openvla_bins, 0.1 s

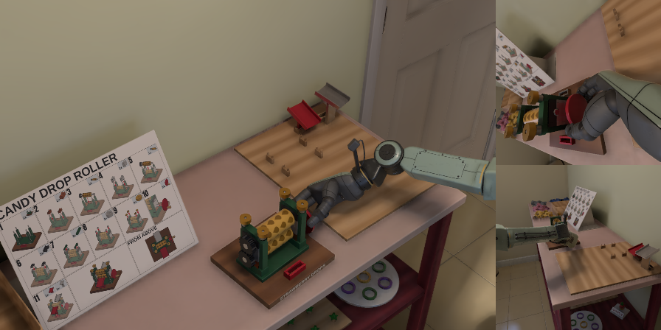R 128 132 1808, -59 69 -42, -55 4 83, 62, tips 19 15 148, 31 95 149, 9 98 149, -13 51 67. Base. Camera 1358, 0 -75 -66

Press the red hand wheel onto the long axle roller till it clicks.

129 127 129 128 128 128 105 128 128 128 128 128 128 128 128 128 128 128 128 128 128 128
